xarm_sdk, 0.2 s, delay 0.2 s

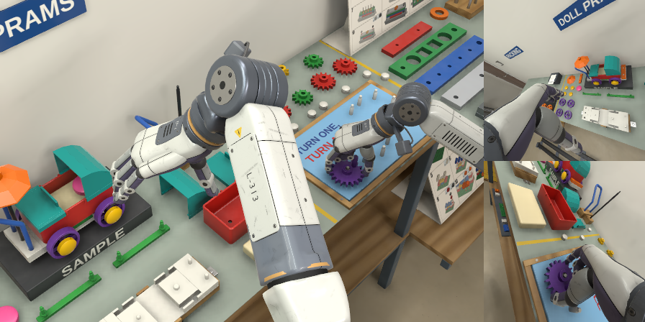R 321 -412 32, 0 0 -100, 100 -1 0, 44, tips 15 6 125, 15 85 126, 6 45 63, -10 43 56, -22 41 51. L 625 -2 420, 0 0 -100, -100 0 0, 96, tips 15 12 123, 21 -106 124, 4 -106 125, -13 -107 122, -28 -104 102. Base. Camera 484 548 1074, 5 -68 -73, -100 -9 1
right.set_servo_cartesian([320.7, -411.8, 32.3, 179.9, 0.0, 89.5])
right.set_gripper_position(388)
right.move_thumb(15.1, 6.1, 124.6)
right.move_index(15.0, 85.2, 125.7)
right.move_middle(6.3, 44.8, 63.0)
right.move_ring(-9.9, 43.2, 55.8)
right.move_little(-21.8, 41.2, 50.8)
left.set_servo_cartesian([624.8, -2.1, 419.7, 180.0, 0.0, -90.0])
left.set_gripper_position(850)
left.move_thumb(15.1, 12.0, 123.1)
left.move_index(21.1, -105.7, 124.2)
left.move_middle(4.0, -106.2, 125.3)
left.move_ring(-12.5, -106.9, 121.5)
left.move_little(-28.1, -104.4, 102.2)
base.move(0.0, 0.0, 0.0)

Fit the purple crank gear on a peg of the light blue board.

right.set_servo_cartesian([320.7, -411.8, 26.3, 179.9, 0.0, 89.5])
right.set_gripper_position(253)
right.move_thumb(15.4, 14.8, 124.6)
right.move_index(15.4, 77.2, 125.6)
right.move_middle(6.3, 44.9, 63.0)
right.move_ring(-10.0, 43.5, 55.6)
right.move_little(-21.4, 41.2, 50.7)
